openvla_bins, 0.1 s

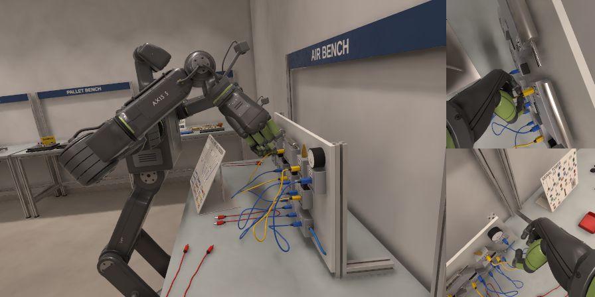R 110 -33 632, 51 50 70, 50 48 -72, 14, tips 17 27 106, 17 67 108, 6 44 74, -10 40 66, -21 39 60. L 200 25 990, 59 71 -38, -14 -38 -92, 0, tips 17 -38 105, 19 -55 107, 7 -44 64, -10 -41 57, -22 -41 52. Base. Camera 554, -11 -96 -25

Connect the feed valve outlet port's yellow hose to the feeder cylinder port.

128 128 128 128 128 128 37 128 128 128 128 128 128 128 128 128 128 128 128 128 128 128 125 125 130 128 129 129 1 128 129 128 128 127 128 128 128 128 128 128 128 128 128 128 128 128 128
